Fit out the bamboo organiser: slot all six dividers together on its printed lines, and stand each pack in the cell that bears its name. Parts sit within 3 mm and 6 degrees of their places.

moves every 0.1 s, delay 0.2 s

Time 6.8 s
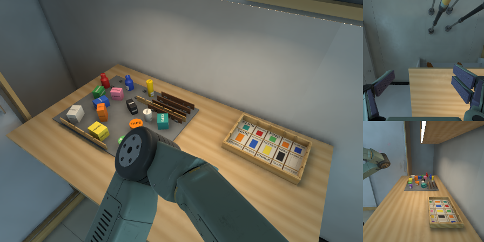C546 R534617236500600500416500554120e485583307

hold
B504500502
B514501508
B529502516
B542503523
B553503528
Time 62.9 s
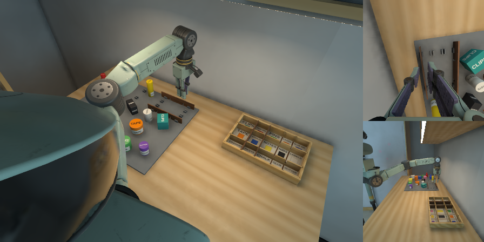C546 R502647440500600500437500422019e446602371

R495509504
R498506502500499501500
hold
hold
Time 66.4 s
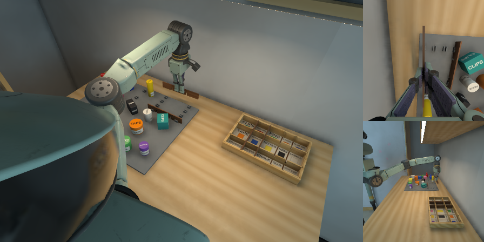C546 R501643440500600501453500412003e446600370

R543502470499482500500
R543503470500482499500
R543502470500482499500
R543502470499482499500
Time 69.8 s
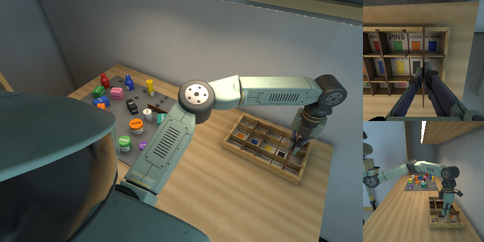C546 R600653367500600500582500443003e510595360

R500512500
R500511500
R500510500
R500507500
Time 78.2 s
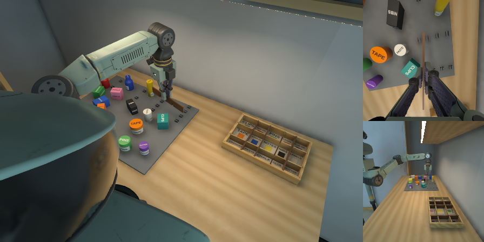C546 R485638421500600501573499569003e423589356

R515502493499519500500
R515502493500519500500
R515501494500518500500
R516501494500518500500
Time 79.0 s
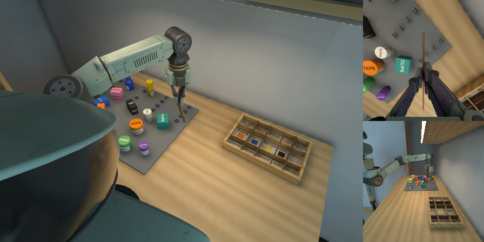C546 R498639415500600500598500519003e427591360

R515501493500518500500
R516501493500519500500
R516502494500519500500
R515502494500518500500
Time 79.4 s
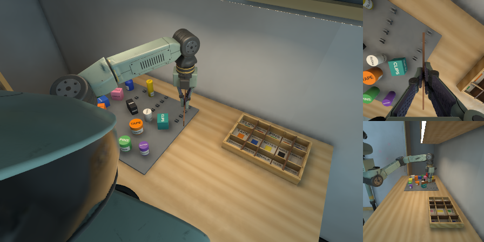C546 R505639411500600500600500492003e430592362

R516501493500519499500
R515501493500519499500
R515501493500519500500
R516501493500519500500
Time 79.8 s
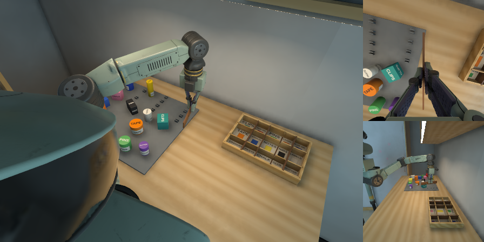C546 R511640408500600500593500464003e434594364

R515501493500518500500
R515501493500519500500
R515501494500519500500
R516501493500519500500
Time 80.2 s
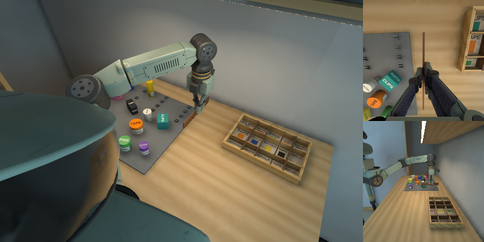C546 R518641405500600500580500439003e437595366

R516502493500518500500
R515502493500518500500
R515501493500519500500
R515501493500519500500
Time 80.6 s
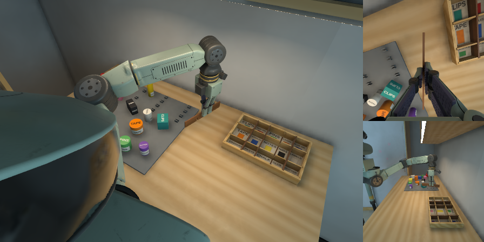C546 R524641402500600500560500420003e442597368

R516501494500519500500
R515501494500518500500
R516501493500519500500
R516501493500519500500
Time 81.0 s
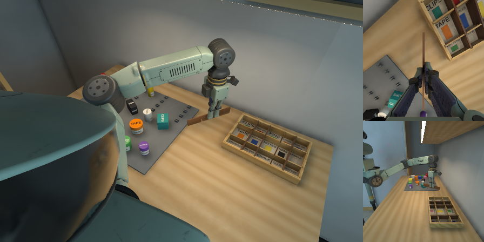C546 R531642399500600500535500406003e447598370

R516501493500519500500
R515501493500519500500e512507504
R515501493500519499500
R516502494500519500500
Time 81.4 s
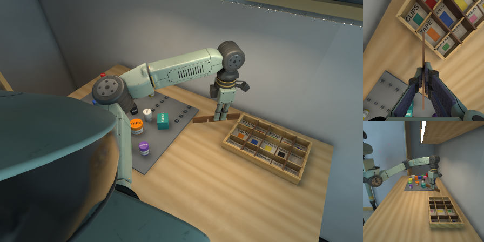C546 R537642396500600500508500400003e452599371

R516501494500518500500
R515501493500518500500
R515501493500519500500
R515502493500519500500e512498501
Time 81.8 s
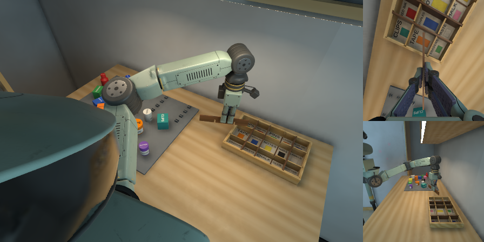C546 R544643393500600500480500402003e458601372

R515502493500519500500e510489498
R515501493500518499500e510490498
R515500493500518499500e512498500
R516501494500518500500e514503501
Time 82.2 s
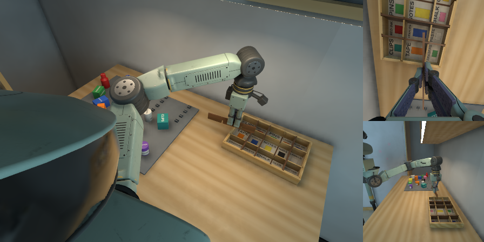C546 R550643390500600500453500412003e463600373

R516501493501519500500
R515501493501519500500
R515501493500519500500
R515501494500519500500
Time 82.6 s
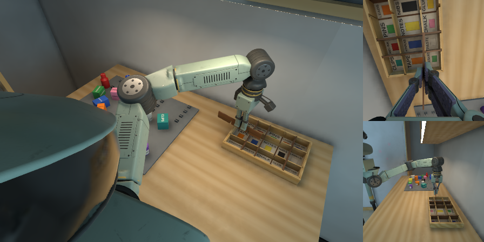C546 R557644386500600500431500428003e469600372

R516501494500519500500
R516501493500518500500
R515502493500518500500
R515502493500519499500
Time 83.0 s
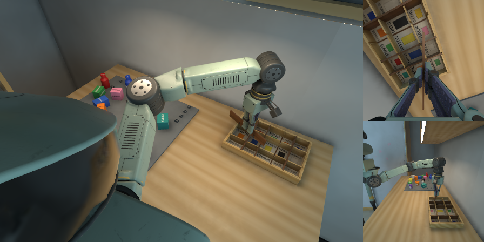C546 R563644383500600500413500450003e475601372

R515501493500519499500
R516500493500519500500
R515501493500518500500
R515502493500519500500
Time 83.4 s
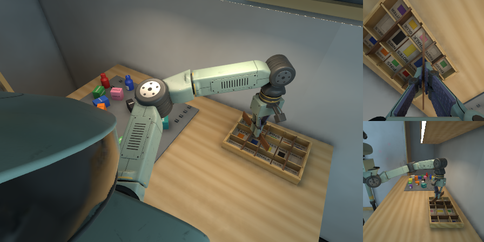C546 R570645380501600500403501476003e481602372

R515502493501519500500
R516501493501519500500
R516501493500519500500
R515501494500519500500
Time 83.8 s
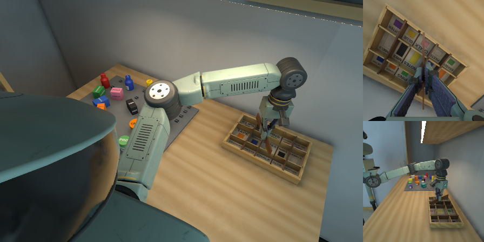C546 R576645377500600500400500504003e488603371

R515501494500518499500
R516501493500518499500
R515501493500518500500
R514503494501517500500
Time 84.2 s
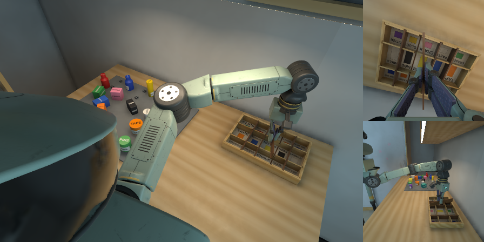C546 R583646374500600500405500532003e494604369

R511505495501514500500
R507508497500508500500
R503510499500504500500
hold
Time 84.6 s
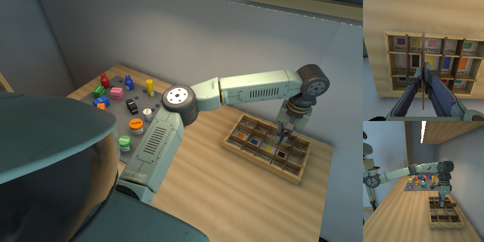C546 R589647371500600501416500554003e500605367

R500503500
hold
hold
hold
hold
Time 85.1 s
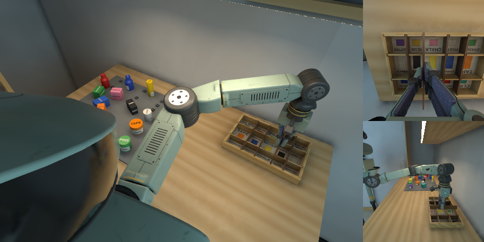C546 R589650371500600501418500557003e501606367

hold
R500504499
R500510499499500500500
R500513499
R500512500
R500512500
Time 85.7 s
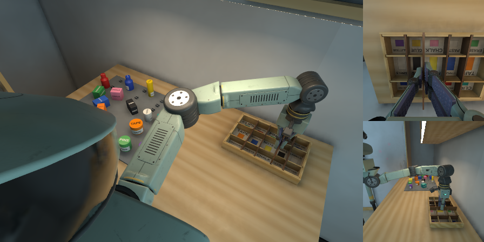C546 R589653371500600500418500557003e500607368

R500512500
R500512500
R500510500
R500507500
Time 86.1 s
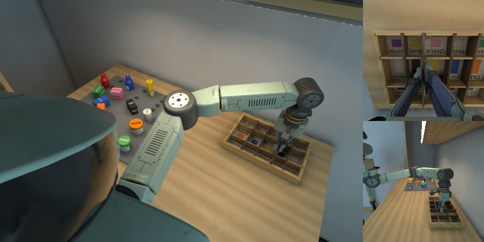C546 R589658371500600500418500557003e500610368

R500505500
hold
hold
hold
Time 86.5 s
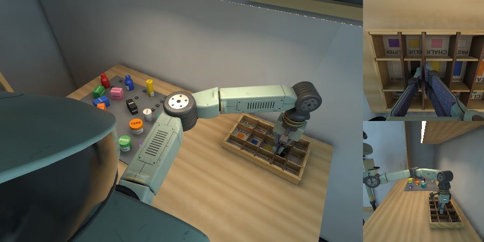C546 R589661371500600500418500557003e500611369

R500500500500500500510
hold
hold
hold
hold
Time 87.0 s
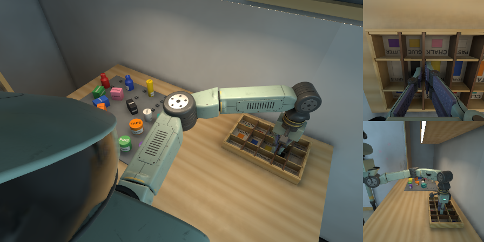C546 R589661371501600500418500557009e499611369

hold
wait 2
R500490500
R498478501
R493467503500498500500
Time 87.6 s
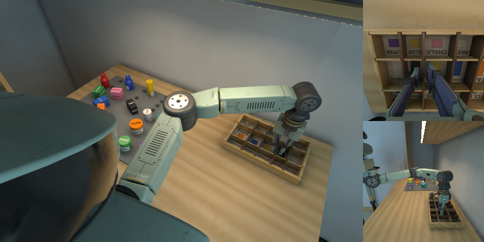C546 R589660371500600500418500557016e500611369

R484464506500496500523
R469471512500493500500e472477504
R456482517500490501500e458479506
R449492519499489501500
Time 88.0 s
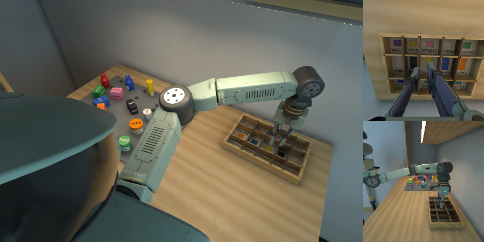C546 R585647373501600500416501553017e497605368

R448498520499488500500
R447501520499488500500
R446501520499488500500
R448501520500488501500
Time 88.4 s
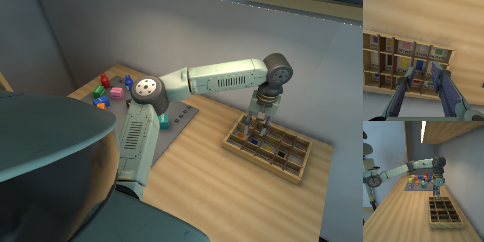C546 R564644382501600500408501538039e478600372

R448501520500488501500
R448500520499488501500
R446500521499488500500
R447500520500488500500
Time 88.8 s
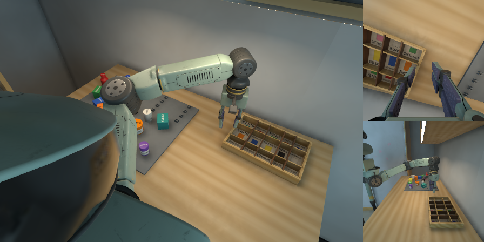C546 R541644391501600500402501522039e457600372

R448500519500488501500
R447500520500488501500
R448501520500489501500
R446501521500488501500
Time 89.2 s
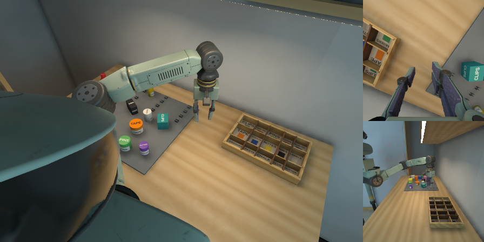C546 R519644400501600500400501504039e438601368

R447500520500488500500
R447500520500488500500e473488480
R448500520500488501500e477485480
R448499520500488501500e480493483
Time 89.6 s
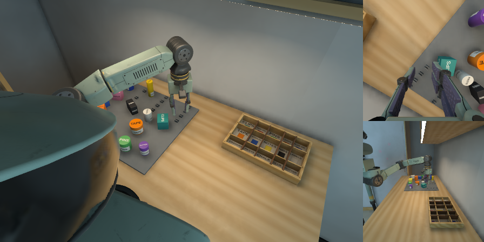C546 R496644409501600500401501486039e424603362

R448500520500488500500e481499485
R446501520500488500500e483502487
R447500520500488501500
R448500520500488501500
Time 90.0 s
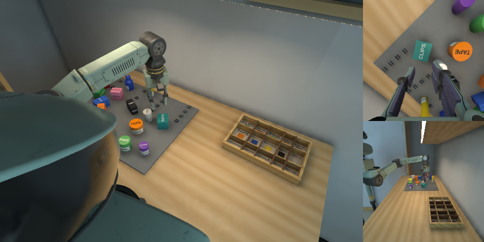C546 R474644419501600500405501469039e414599355

R451501519500489501500
R458503516500491500500
R467505512501493500500
R479507508501495501500
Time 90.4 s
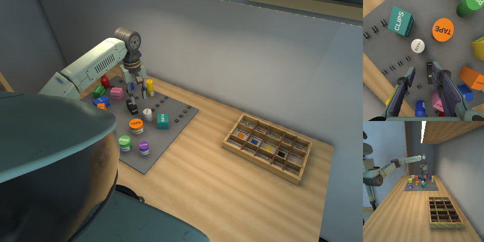C546 R453644428500600499412500453039e409600351

R490509504
R498507502
hold
hold
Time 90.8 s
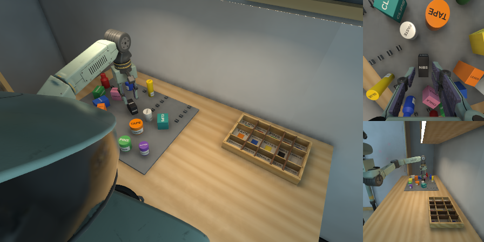C546 R445647431500600500414500448039e408602350

hold
hold
R500509500500499500500
R499518501
R499519501
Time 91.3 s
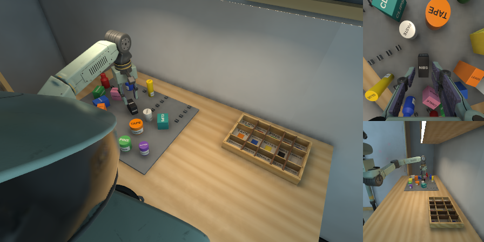C546 R445648431500600500414500448039e407602350

R500514500
R500508499
R500503500
hold
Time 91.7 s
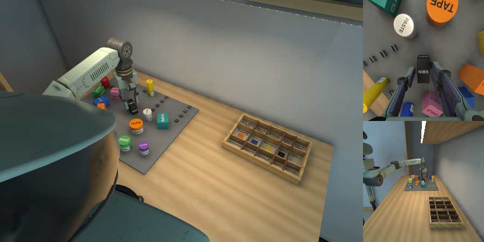C546 R445655431500600500415500448039e406605350

R500500500500500500480
hold
hold
hold
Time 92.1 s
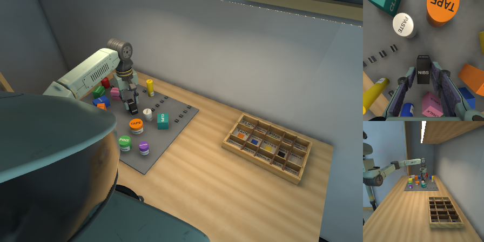C546 R445655431500600500415500448034e406606350

hold
hold
hold
hold
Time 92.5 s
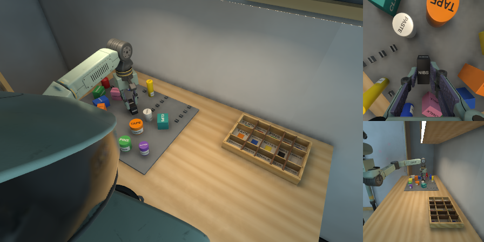C546 R445655431500600500415500448028e406606350

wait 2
R500489500
R501478500
R503465499500499500500
R508458497500497500500
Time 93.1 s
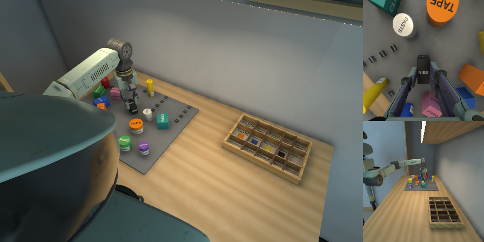C546 R445654431500600500415500448027e406605350

R521464492500492500500
R533477488500488500500
R542490485500484500500
R547498482499482500500
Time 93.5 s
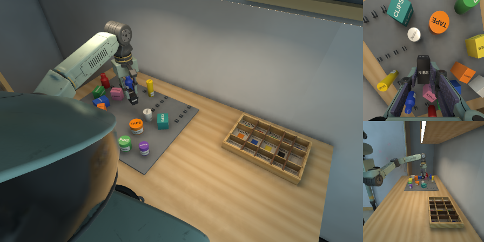C546 R449638429500600500418500443027e410597350

R550501481499482500500
R550502481500482499500
R550502482500481499500
R549502482500481499500
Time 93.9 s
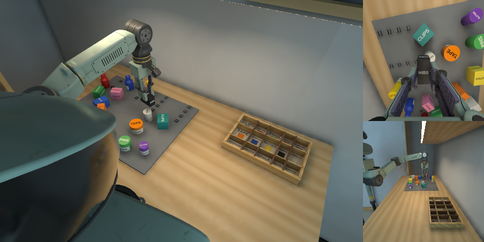C546 R468636421499600500435500424027e414593352

R549502481499481500500
R550502481500481500500
R550501482500481500500
R549502482500482499500e523502515
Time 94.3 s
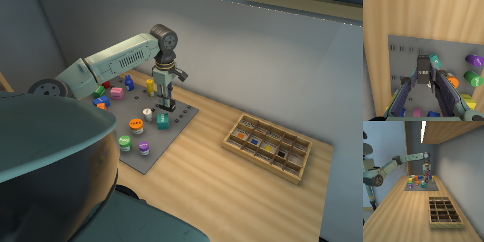C546 R489637413500600500458500409027e421590355

R550501481500481499500e525504516
R550502481500481499500
R550502481500481500500
R548502482500482500500e532504514
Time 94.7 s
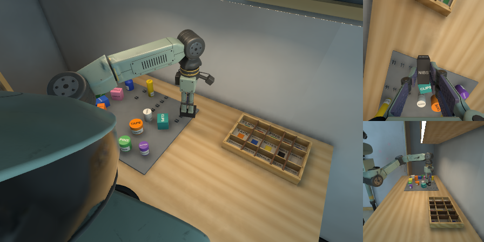C546 R510638404500600500484500401027e431589361

R548501482500482499500e534506514
R549502482500481499500e536501510
R550501481500481500500
R550502481500481500500e541502508
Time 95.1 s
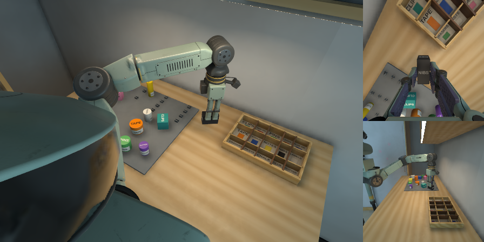C546 R530639396500600500511500401027e446589366

R549502482500481499500e541509509
R549502482500481499500e542506505
R550502481501482500500e544500500
R550502480501482500500
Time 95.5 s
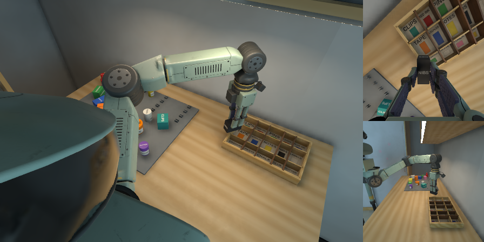C546 R551639387500600499539500408027e464590369

R549502481500481499500
R548502482500481499500
R546501483501483500500
R544502484501484500500
